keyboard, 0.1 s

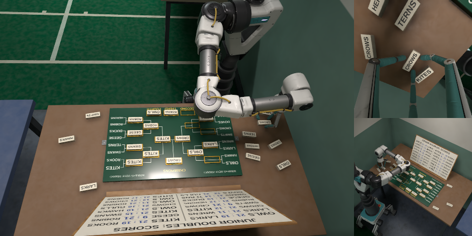R 515 927 534, 1 100 1, -6 -1 100, 48, tips 0 -30 200, 26 15 200, -26 16 200. Base. Camera 1743, 7 87 50, 100 -8 0

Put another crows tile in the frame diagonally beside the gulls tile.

> x2 thumb 0 3 0 index -3 -2 0 middle 3 -1 0
